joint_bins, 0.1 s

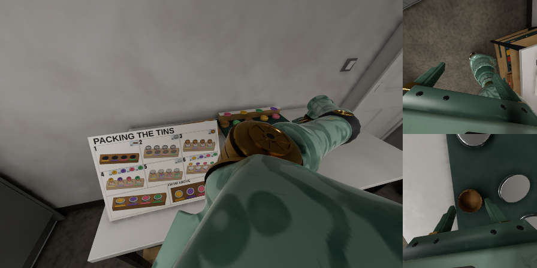R joints 106 137 -106 39 121 -94 -114, -215 -750 56, 1 0 -100, 70 -71 1, 67. L joints 163 59 -137 119 158 -110 81, 360 310 329, 0 0 -100, 0 -100 0, 110. Torso joints 367. Base. Head -70 39. Camera 85 -80 535, 27 -73 -63, -94 -34 0

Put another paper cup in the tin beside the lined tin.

132 127 126 124 126 130 125 156 128 128 128 128 128 128 128 255 128 128 128 128 128 128
